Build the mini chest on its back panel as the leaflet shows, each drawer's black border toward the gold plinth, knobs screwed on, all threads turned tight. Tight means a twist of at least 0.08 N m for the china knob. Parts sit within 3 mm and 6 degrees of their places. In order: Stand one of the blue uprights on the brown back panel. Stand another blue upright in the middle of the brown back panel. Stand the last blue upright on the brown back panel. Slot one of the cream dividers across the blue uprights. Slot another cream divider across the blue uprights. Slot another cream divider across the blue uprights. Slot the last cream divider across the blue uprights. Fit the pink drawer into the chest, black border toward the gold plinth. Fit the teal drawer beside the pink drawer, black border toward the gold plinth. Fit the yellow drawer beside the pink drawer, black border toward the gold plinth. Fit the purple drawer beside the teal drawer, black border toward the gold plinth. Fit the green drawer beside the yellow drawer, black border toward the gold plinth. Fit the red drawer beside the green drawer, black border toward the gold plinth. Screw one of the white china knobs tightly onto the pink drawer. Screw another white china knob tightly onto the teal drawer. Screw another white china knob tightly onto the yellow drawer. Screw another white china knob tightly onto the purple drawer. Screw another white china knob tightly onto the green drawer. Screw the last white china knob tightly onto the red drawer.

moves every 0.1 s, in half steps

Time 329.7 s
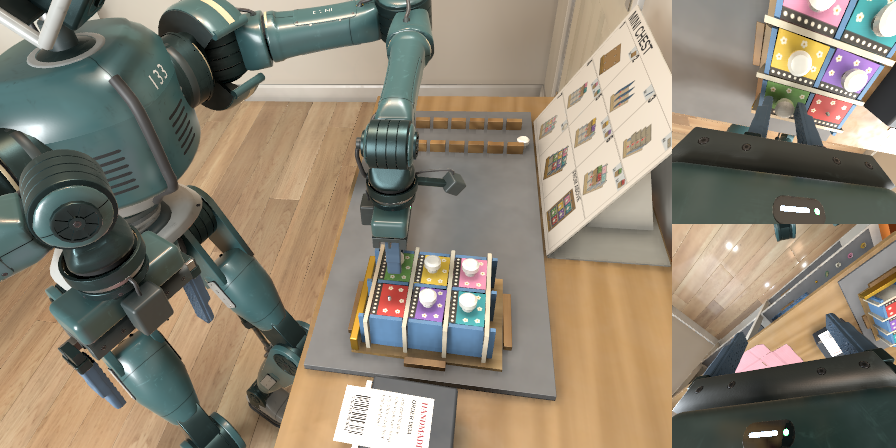C544 R442618327499600500560500580110e376575293 L508656389500600501492500400031e520589462

L500500500500382500500e500498502
L500500500500390500485
L500500500500432500500
L500500500500476500500
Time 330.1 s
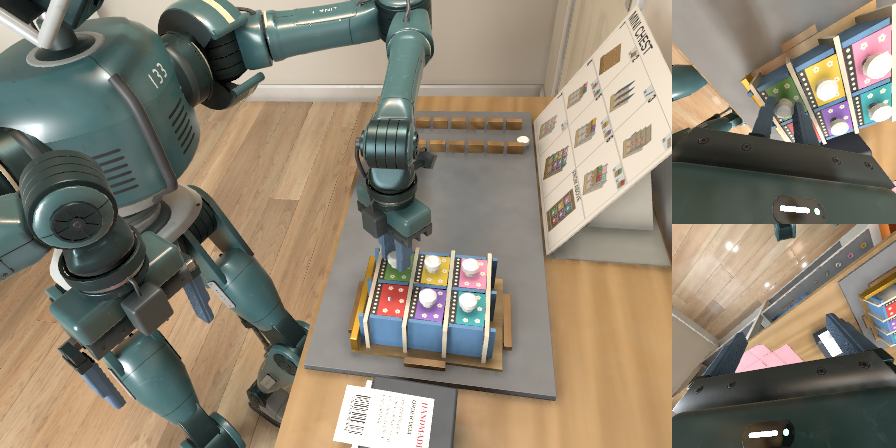C544 R442618327499600500560500580110e376575293 L508656389500600500561500420024e520589462

L500500500500496500500
L500500500500508500500
L500500500500550500500
L500500500500594500490e500498500
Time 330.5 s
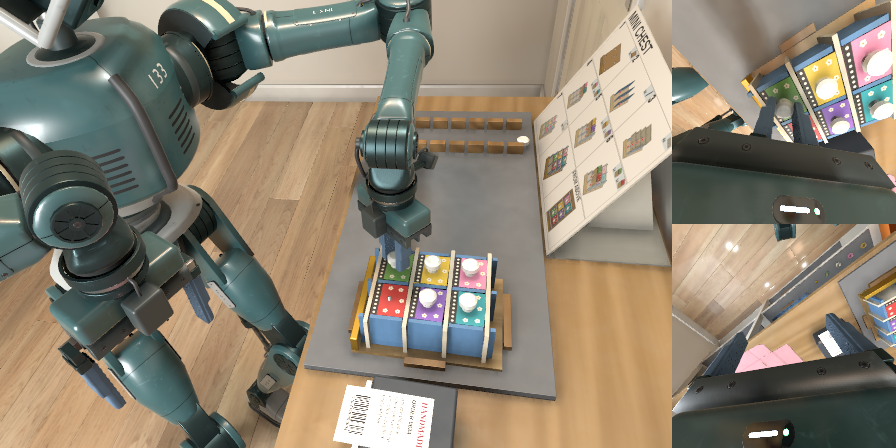C544 R442618327499600500560500580110e376575293 L508656389500600500549500413024e520589462

L500500500500614500500
L500500500500618500500
L500500500500618500500
L500500502500618500500e500498500
